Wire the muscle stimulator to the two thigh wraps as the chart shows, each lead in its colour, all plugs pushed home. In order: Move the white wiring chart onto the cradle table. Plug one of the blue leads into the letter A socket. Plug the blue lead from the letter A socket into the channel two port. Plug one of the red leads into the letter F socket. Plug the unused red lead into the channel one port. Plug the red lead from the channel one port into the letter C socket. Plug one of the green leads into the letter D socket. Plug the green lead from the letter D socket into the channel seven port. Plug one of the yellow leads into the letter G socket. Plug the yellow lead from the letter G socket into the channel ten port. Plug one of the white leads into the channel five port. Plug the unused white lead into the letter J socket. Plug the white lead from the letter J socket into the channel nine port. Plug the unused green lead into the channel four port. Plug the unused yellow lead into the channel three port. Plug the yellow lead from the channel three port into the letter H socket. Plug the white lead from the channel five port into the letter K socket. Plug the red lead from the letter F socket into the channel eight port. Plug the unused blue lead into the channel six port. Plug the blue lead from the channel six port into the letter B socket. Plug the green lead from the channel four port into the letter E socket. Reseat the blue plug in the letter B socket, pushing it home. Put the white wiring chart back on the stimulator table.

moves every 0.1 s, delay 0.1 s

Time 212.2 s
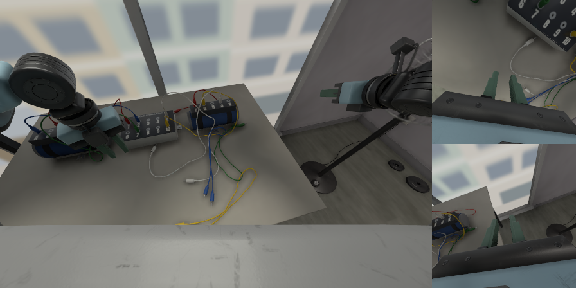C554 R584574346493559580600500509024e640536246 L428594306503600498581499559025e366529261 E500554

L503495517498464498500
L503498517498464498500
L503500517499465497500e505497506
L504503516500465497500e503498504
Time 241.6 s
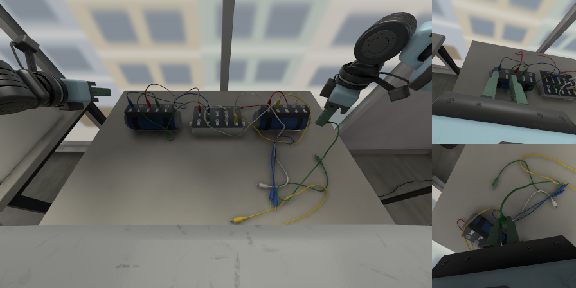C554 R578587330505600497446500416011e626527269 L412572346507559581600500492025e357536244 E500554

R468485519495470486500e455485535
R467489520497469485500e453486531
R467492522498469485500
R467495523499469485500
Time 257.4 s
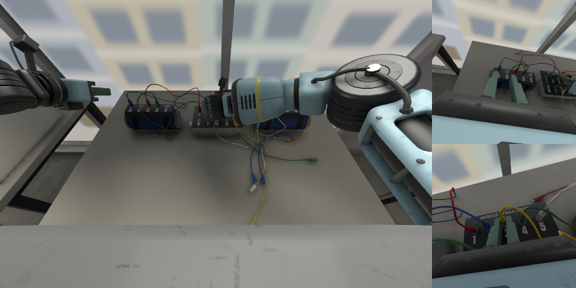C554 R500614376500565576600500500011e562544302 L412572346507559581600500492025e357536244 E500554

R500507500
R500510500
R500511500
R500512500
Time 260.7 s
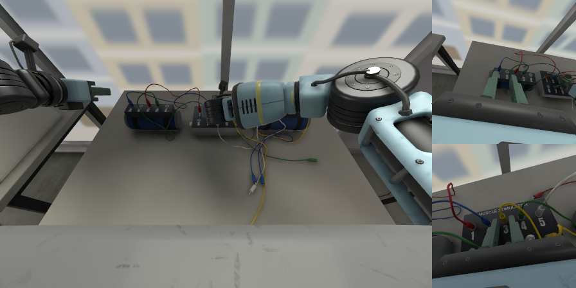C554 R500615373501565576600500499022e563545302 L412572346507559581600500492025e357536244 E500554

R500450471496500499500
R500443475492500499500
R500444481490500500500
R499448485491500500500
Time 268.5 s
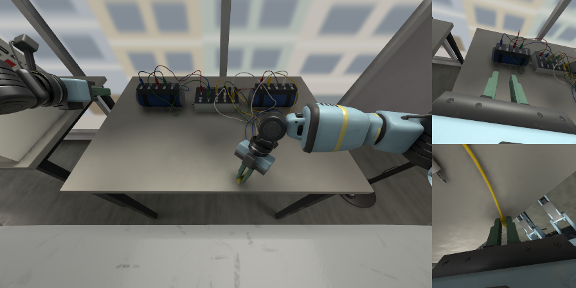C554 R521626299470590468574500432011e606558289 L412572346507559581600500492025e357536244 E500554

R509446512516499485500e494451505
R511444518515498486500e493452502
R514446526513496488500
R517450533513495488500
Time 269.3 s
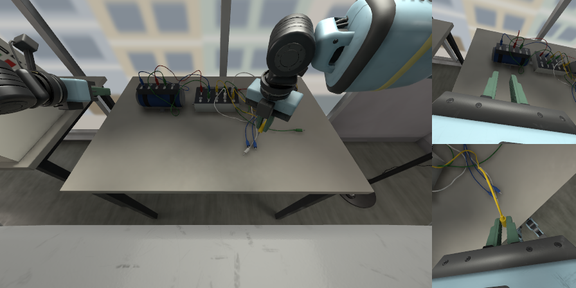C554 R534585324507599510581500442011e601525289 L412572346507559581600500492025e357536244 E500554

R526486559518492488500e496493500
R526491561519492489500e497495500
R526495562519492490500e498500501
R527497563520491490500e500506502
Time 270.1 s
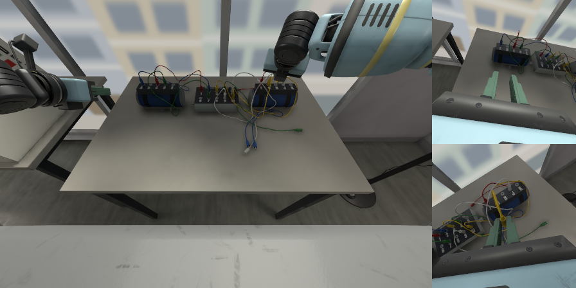C554 R557578378525573564593499464011e599524290 L412572346507559581600500492025e357536244 E500554

R523511558517492495500e495522508 Le500499500
R520523550515493495500e492528510
R512531533511495497500
R506538517507497499500
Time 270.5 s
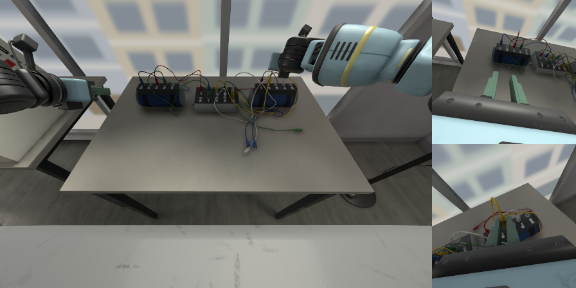C554 R567584401524554581596499472011e596533294 L412572346507559581600500492025e357536244 E500554

R501530506
R500521501
R500510500500500500500
hold
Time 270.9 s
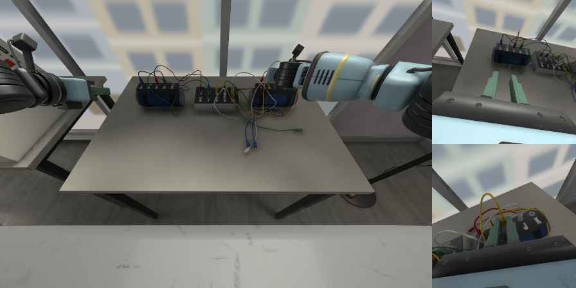C554 R568595403522550584597500474011e594542295 L412572346507559581600500492025e357536244 E500554

hold
hold
hold
R501503500
R503506501501500500500
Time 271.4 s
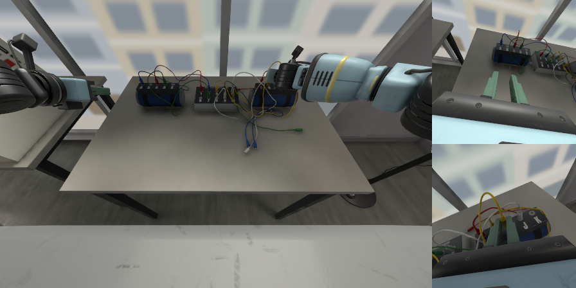C554 R568595403522550584597500474011e594542295 L412572346507559581600500492025e357536244 E500554

R504506503
R504505505
R502503507
R502501507
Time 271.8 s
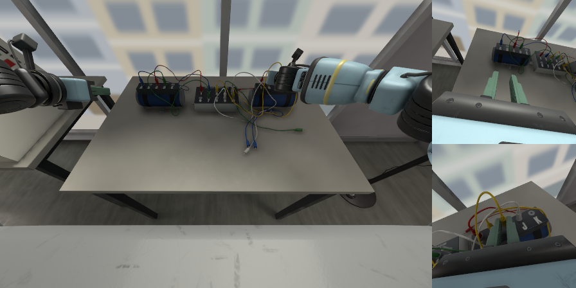C554 R569598404522549584597500474011e594544296 L412572346507559581600500492025e357536244 E500554

R501501505
R500502502
R500503501
R500504501
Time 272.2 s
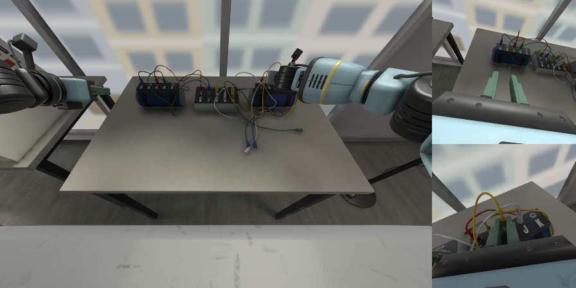C554 R570599406522549584597500474011e592545296 L412572346507559581600500492025e357536244 E500554

R500505501
R499505500
R499508500
R500512500
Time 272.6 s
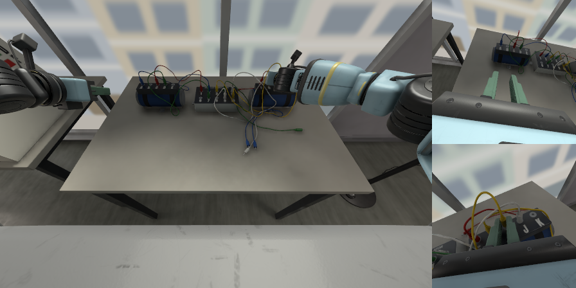C554 R570600407523549584597500474011e592546297 L412572346507559581600500492025e357536244 E500554

R499513501
R500515501
R499518501
R499518501
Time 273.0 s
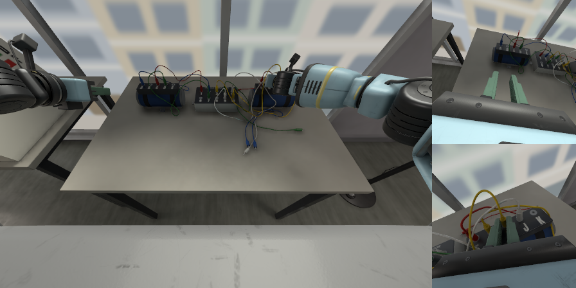C554 R570602407523548585597500474011e591548297 L412572346507559581600500492025e357536245 E500554

R499522501
R499525501
R499525500
R499525500
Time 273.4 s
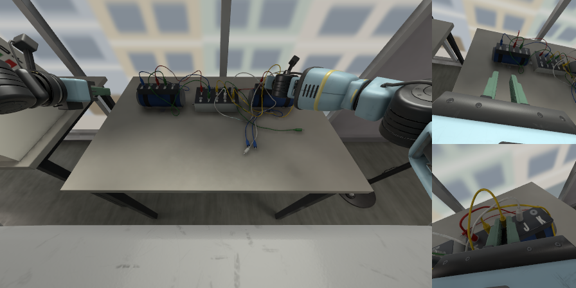C554 R570603408524545586596500473012e591550298 L412572346507559581600500492025e357536245 E500554

hold
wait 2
R499511500495499501500
R499500500496500501500e500492500
R499498500e499491500
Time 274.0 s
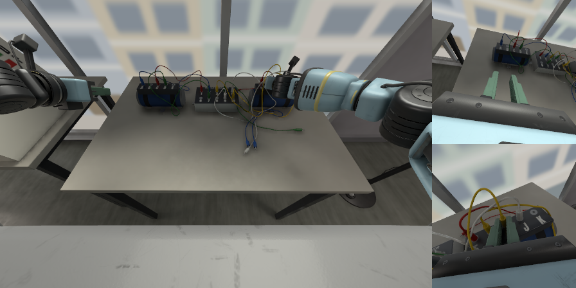C554 R570602407523546586596500474011e592549297 L412572346507559581600500492025e357536245 E500554

hold
hold
hold
hold
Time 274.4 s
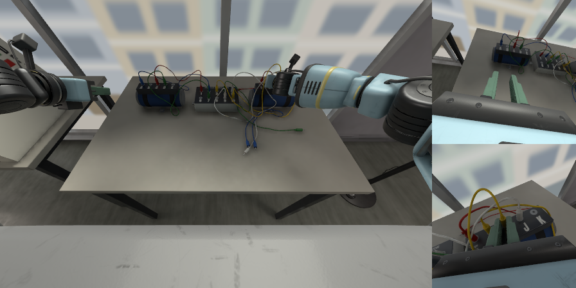C554 R570602407523548584596500473011e591548297 L412572346507559581600500492025e357536244 E500554

hold
hold
R499497499500500500510
hold
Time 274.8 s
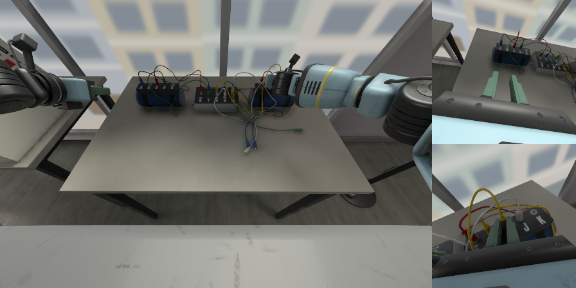C554 R570603407523548584596500473011e591548297 L412572346507559581600500492025e357536244 E500554

R500500499
hold
R500502498
R498498490
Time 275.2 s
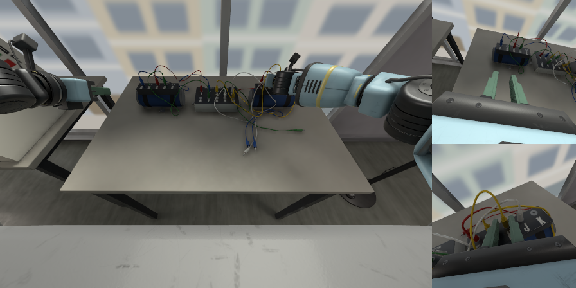C554 R570602407523548584596500473021e591547297 L412572346507559581600500492025e357536244 E500554

R495491480500500500503
R492478470498501501500
R489466464494502502500
R487459464488504503500
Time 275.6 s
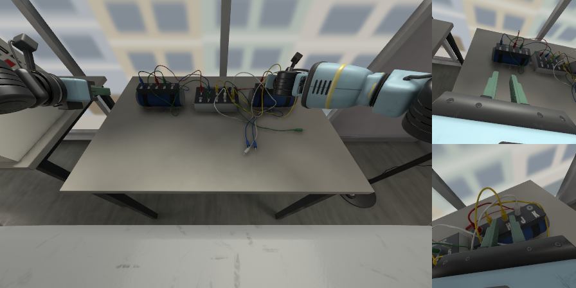C554 R567597399523549584596500473024e597542294 L412572346507559581600500492025e357536244 E500554

R484460464482505505500
R477471458478506507500e496468495 Le500499500
R472484451476507508500e493475497
R470495448476508509500e491484500
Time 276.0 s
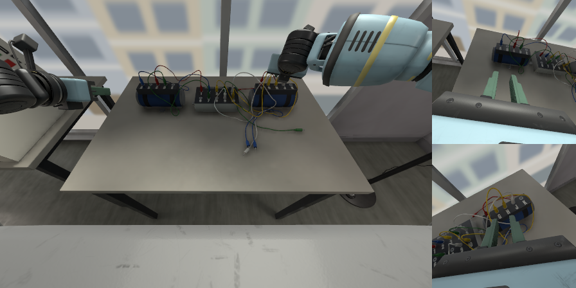C554 R560581382524569568594500466024e600528291 L412572346507559581600500492025e357536244 E500554

R470503447475508511500e491491502
R469509447475508512500
R470515449475508512500
R472528454476508513500
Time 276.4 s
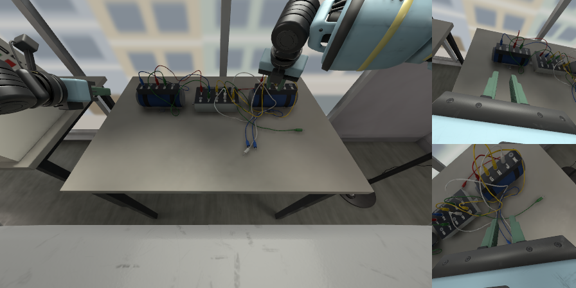C554 R549580362519589541590501457024e597524291 L412572346507559581600500492025e357536244 E500554

R476540461477507513500
R482550471478507513500e499530507
R487553481480507513500e500533505
R492550488484506511500e498533505
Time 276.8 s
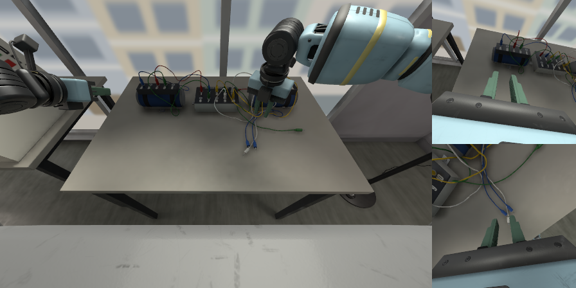C554 R537596343502600503584500446024e596533294 L412572346507559581600500492025e357536244 E500554

R495542493488504508500
R497531496493502506500
R498517498497501503500
R499506500499501501500
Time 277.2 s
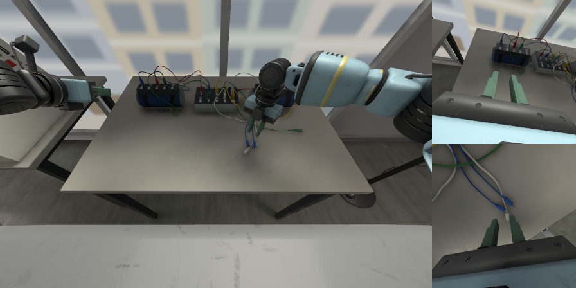C554 R534615339489598484580500440024e596547295 L412573346507559581600500492025e357536244 E500554

hold
R500500500
hold
hold
R499504497498500501500
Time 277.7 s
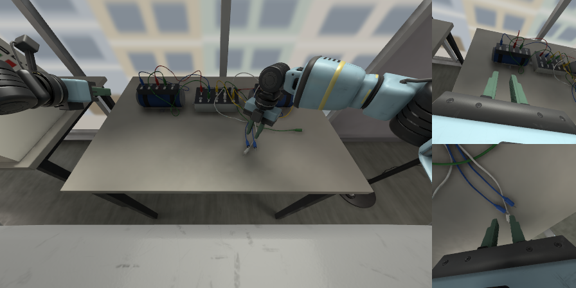C554 R534617339487598484580500440024e595548295 L412572346507559581600500492025e357536244 E500554

R497510493495501504500
R495517489491502507500
R494521486487502510500
R493522486486502511500
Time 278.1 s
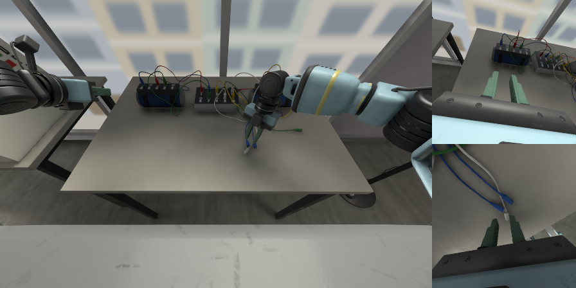C554 R533621336482595477579500438024e596552295 L412572346507559581600500492025e357536244 E500554

R493522488488503510500
R494520491493502506500e497514499
R496516495
R498511497
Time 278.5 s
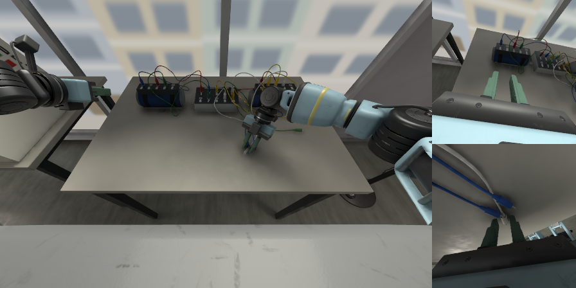C554 R530631330468587462577500436024e595561294 L412572346507559581600500492025e357536244 E500554

R499507498500500500500
R499506499
R499506499500500500476
hold
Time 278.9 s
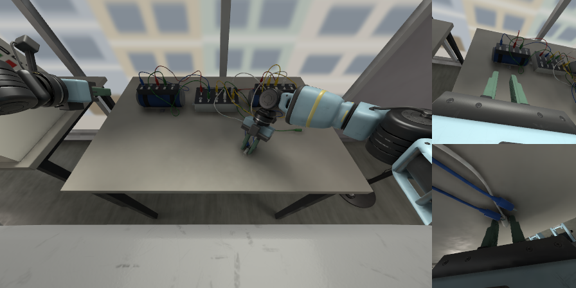C554 R530632330468587462577500436024e594562295 L412572347507559581600500492025e357536245 E500554

hold
hold
hold
hold
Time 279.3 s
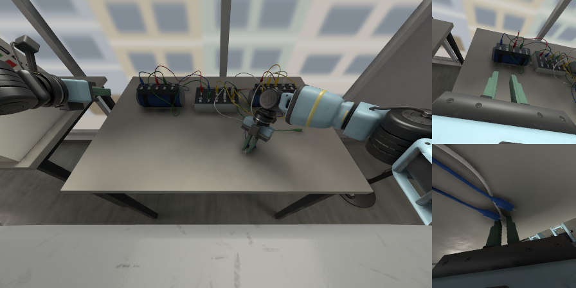C554 R530632330468587462577500436011e594562294 L412573347507559581600500492025e357536245 E500554

hold
hold
R498499496
R495492492
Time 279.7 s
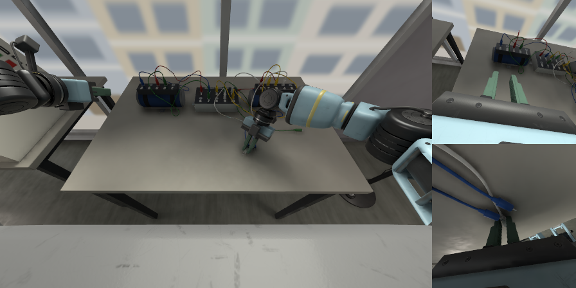C554 R530632330468587462577500436011e594562294 L412572346507559581600500492025e357536245 E500554

R488485485
R482482478
R481481477503500497500
R485478482506500494500e502478502
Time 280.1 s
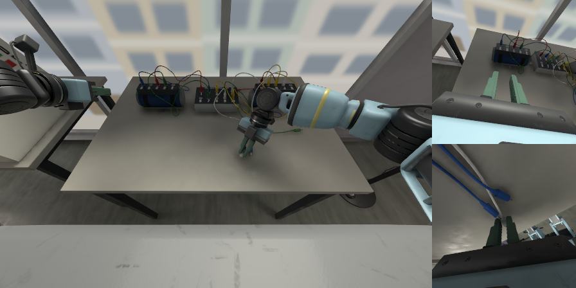C554 R524626322468587463577500436011e597560294 L412572346507559581600500492025e357536244 E500554

R494469492511499491500e501467503
R503460502515498488500e500461502
R510454511516497487500e499459500
R515452517515496488500
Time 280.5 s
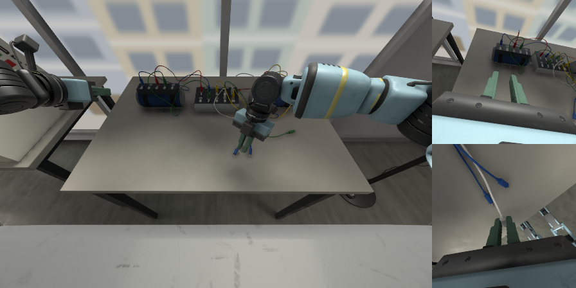C554 R522611320483596479578500437011e598547294 L412572346507559581600500492025e357536244 E500554

R520453523514494488500
R524456529515493489500
R528462535515491490500e502473493
R532468539516490490500e503477493
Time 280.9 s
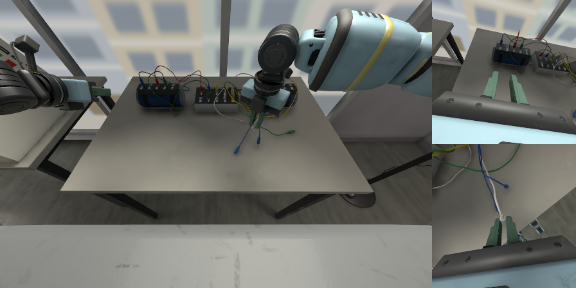C554 R531591332500600501584501445011e597532293 L412572346507559581600500492025e357536244 E500554

R535475544517490490500e508486492
R537481548518489491500e510491492
R538488549519489491500
R539493550520489492500
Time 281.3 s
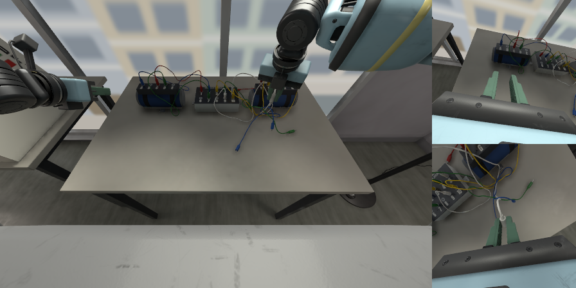C554 R547580352512595528592500460011e600524289 L412572346507559581600500492025e357536244 E500554

R539495552520488493500
R539497552520488494500
R538498552520488495500e516510492
R537499552520488496500
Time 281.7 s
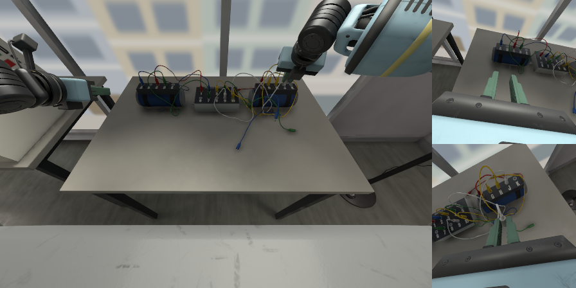C554 R562578371514583553597500474011e607527286 L412572346507559581600500492025e357536244 E500554

R537501552520489497500
R537506550519490498500
R535513547518490499500
R529522540516491500500
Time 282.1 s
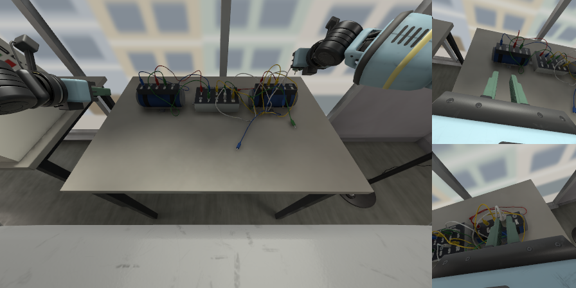C554 R581579396507561579600499492011e612535285 L412572346507559581600500492025e357536244 E500554

R519532527511494500500
R508537513506497501500
R501530505503498501500
R500519501
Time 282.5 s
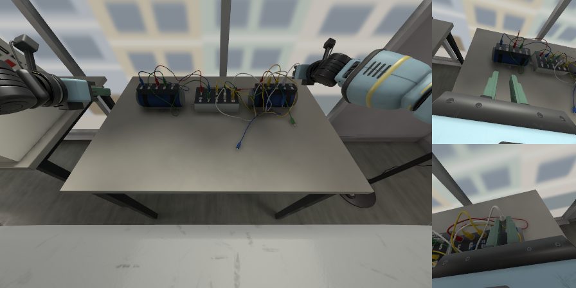C554 R588593406500550587600500500011e611546286 L412572346507559581600500492025e357536244 E500554

R500509500
hold
hold
hold
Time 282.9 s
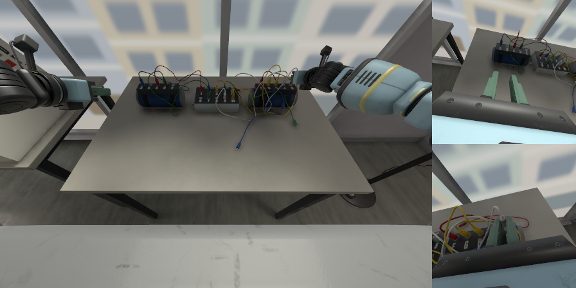C554 R588596406499549587600500501011e610549287 L412572346507559581600500492025e357536244 E500554

hold
hold
hold
hold
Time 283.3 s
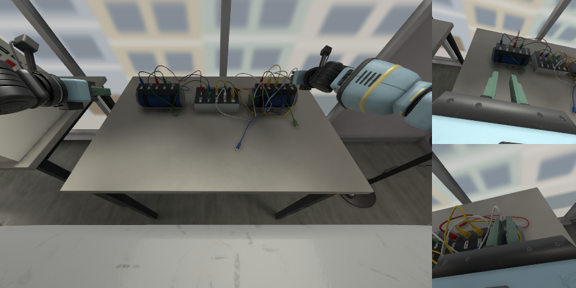C554 R588596406500549587600500501011e610549287 L412572346507559581600500492025e357536244 E500554

R500502500
R500504501
R501505502501500500500
R501504501
